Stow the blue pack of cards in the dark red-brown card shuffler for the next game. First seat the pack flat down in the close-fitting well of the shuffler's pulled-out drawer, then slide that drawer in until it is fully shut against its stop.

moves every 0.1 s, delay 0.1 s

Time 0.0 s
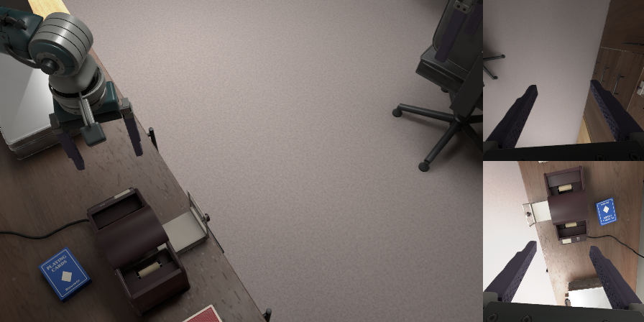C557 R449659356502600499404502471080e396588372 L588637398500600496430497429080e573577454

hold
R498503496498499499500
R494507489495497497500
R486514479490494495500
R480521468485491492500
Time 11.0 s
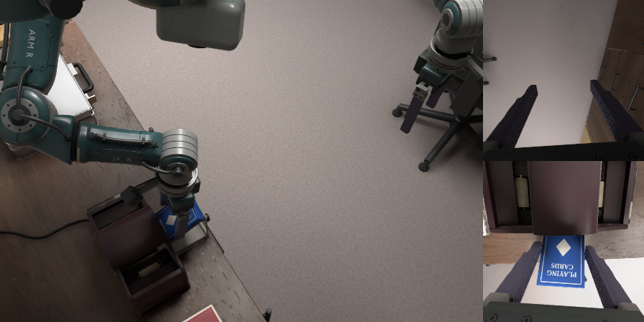C557 R468711355485599500456493589065e424635357 L588685398500600496430497429080e573625454

R498502496498498500500
R496502498496496501500
R496503500494494503500
R496505501493494505500
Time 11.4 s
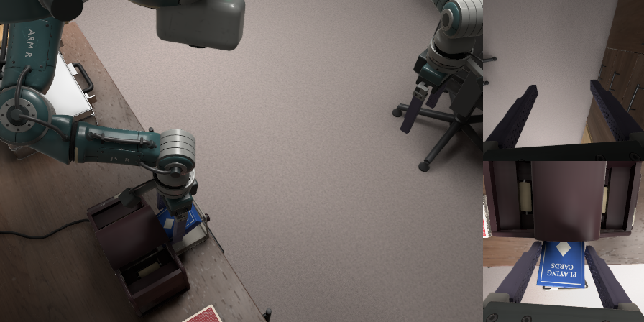C557 R466712353484599497454495588065e423635358 L588685398500600496430497429080e572625454

R498507502492495508500
R498508502492496510500
R500505501494497507500
R500502500497499503500
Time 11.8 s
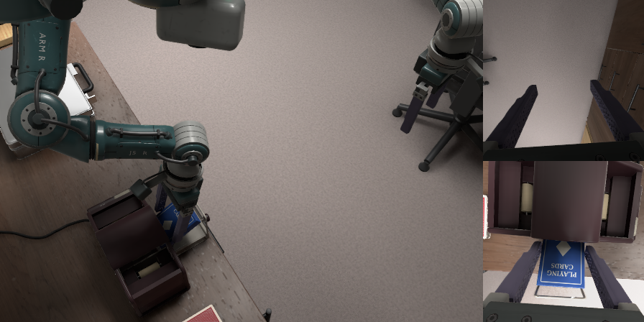C557 R465715354474595485447499585065e428638359 L588685398500600496430497429080e572625454

hold
hold
hold
R500506500497500505500
R501512501494500509500
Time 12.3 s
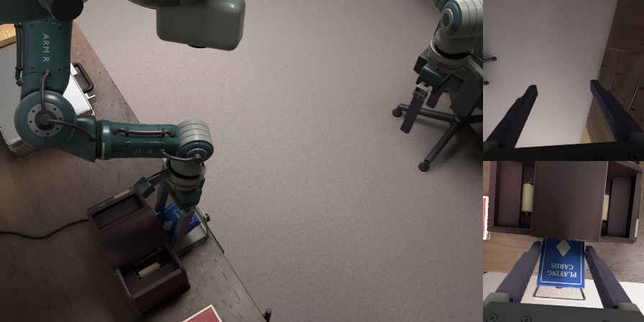C557 R465715354473595483447500585065e430639359 L588685398500600496430497429080e572625454

R502515501492499512500
R501514501492500512500
R501512501493500510500
R501509501495500508500
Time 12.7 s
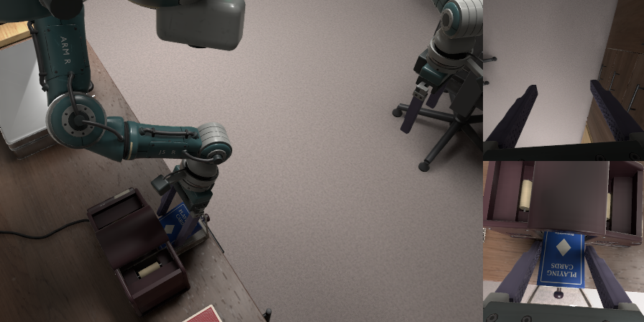C557 R466720354461589476447500585065e440643363 L588685398500600496430497429080e572625454

R501507500496500506500
R501504500497500504515
R500502500
hold
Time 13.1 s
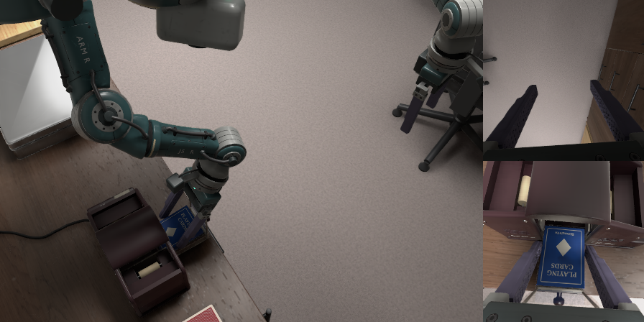C557 R466723354452582470447500585065e447646367 L588685398500600496430497429080e572625454

hold
hold
hold
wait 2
R508502505500500501500
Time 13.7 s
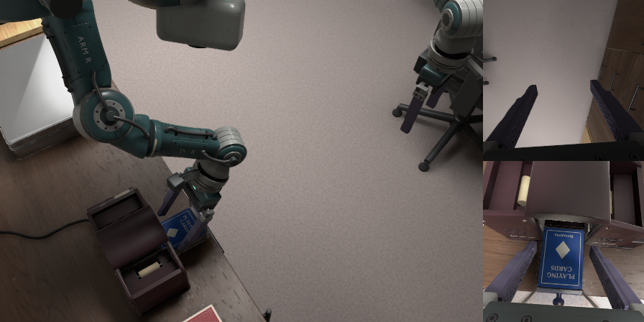C557 R466724354451582469447500585080e447646368 L588685398500600496430497429080e572625454

R517505511
R527508517499500502500
R531510519499499502495
R532510521499495502500
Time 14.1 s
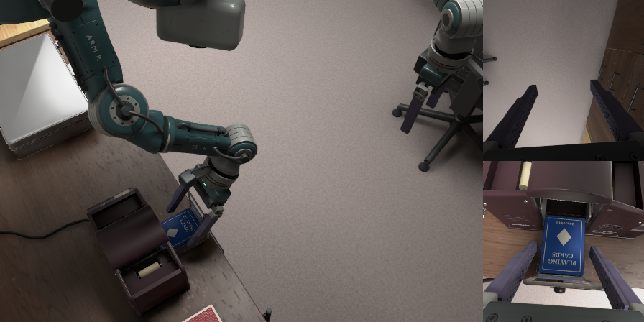C557 R470725357451581469447500585080e454648372 L588685398500600496430497429080e572625454

R529508519499491501500
R522506514498488501500
R515505510499488500495
R507502504500491500500
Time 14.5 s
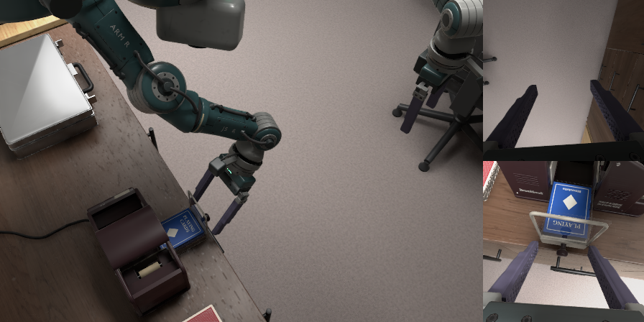C557 R482728364451579464441500580075e467649385 L588685398500600496430497429080e572625454

R502501501500496500495
hold
R500500500500500500495
hold
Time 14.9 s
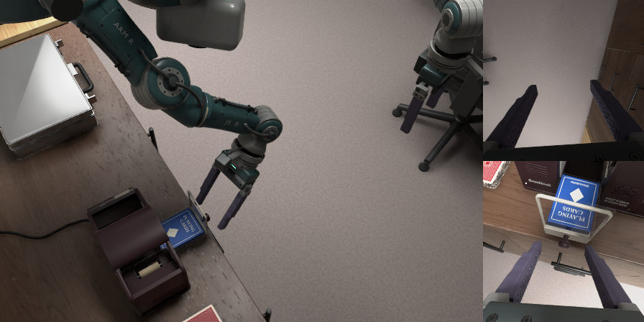C557 R484729366454579458433500574065e467649387 L588685398500600496430497429080e572625454

R500500499500500500497
hold
hold
R497500498500500500495
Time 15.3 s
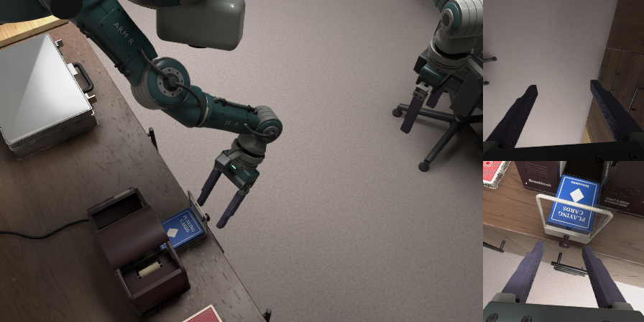C557 R484729366454579458433500574057e467649387 L588685398500600496430497429080e572625454

R493500496
R488500493500501501495
R485500491499503502500
R479500487497505504497
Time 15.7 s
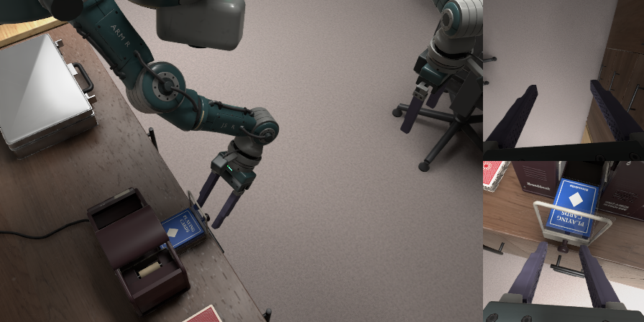C557 R483729365454579458433500574048e465649384 L588685398500600496430497429080e572625454

R472500483496507505500
R469500480495509506500
R469500481495509506500
R474500484496507505500
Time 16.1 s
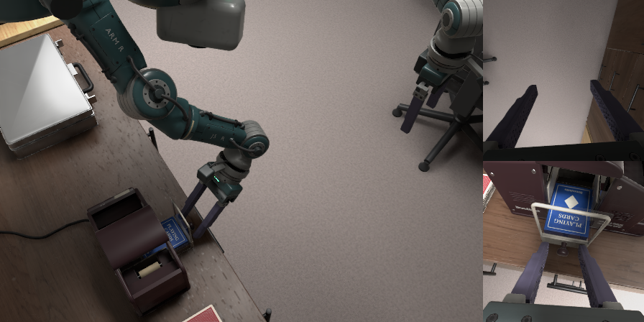C557 R472729358446573459440500580044e462650382 L588685398500600496430497429080e573625454

R478500487497505504500
R485500490498503503500
R490500494
R495500497
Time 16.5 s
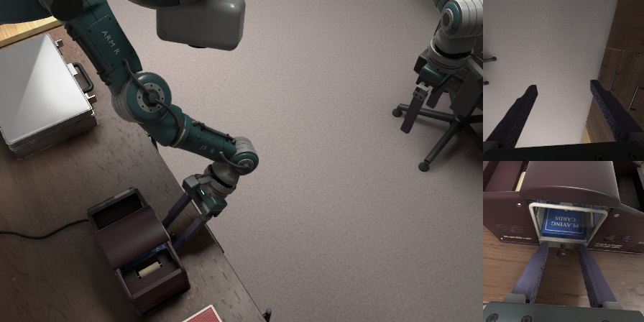C557 R464729354439569461446500584044e460651380 L588685398500600496430497429080e572625454

R497499498500500500500
hold
hold
hold
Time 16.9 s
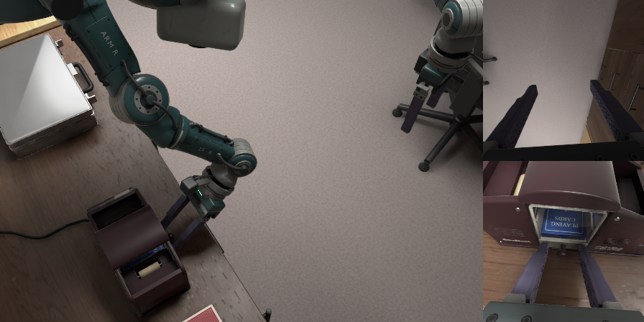C557 R463729353439569461447500585044e459651379 L588685398500600496430497429080e572625454

R503495501
R509489505500500501536e506495497
R520481513e511492497
R527475518500499500500
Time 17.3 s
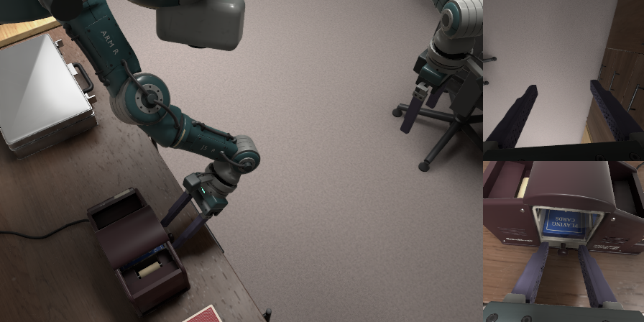C557 R465726354438568461447500585044e460650379 L588685398500600496430497429080e572625454

R525477517
R518483512
R509491506
hold
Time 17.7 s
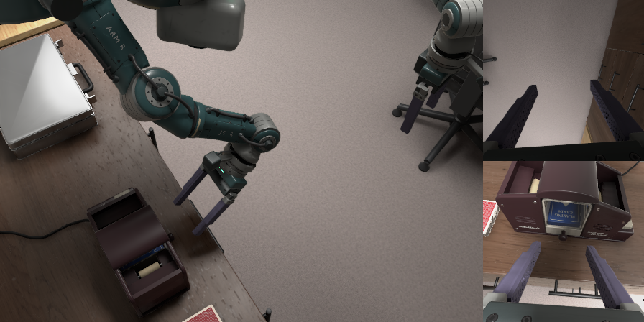C557 R473719359439568461446500584068e464647379 L588685398500600496430497429080e573625454

hold
hold
hold
hold
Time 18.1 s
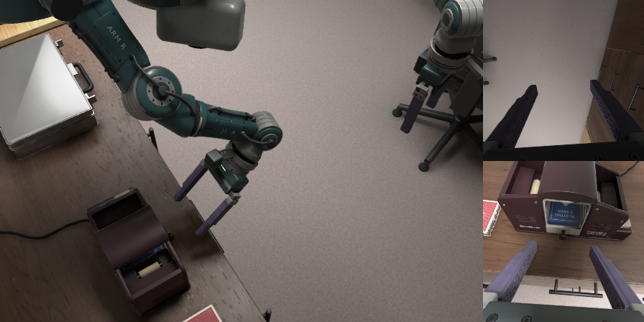C557 R474718360438568461446500584080e465647379 L588685398500600496430497429080e573625454

hold
hold
hold
hold
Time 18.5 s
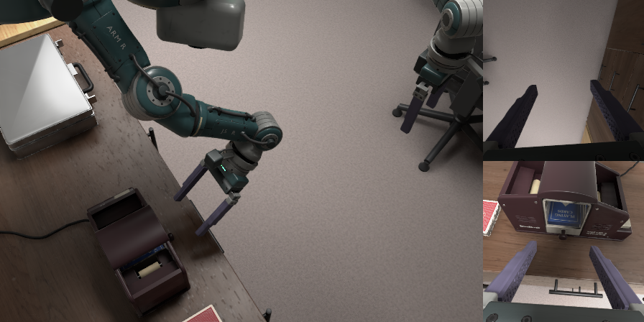C557 R474718360438568461446500584080e465647379 L588685398500600496430497429080e573625454

done
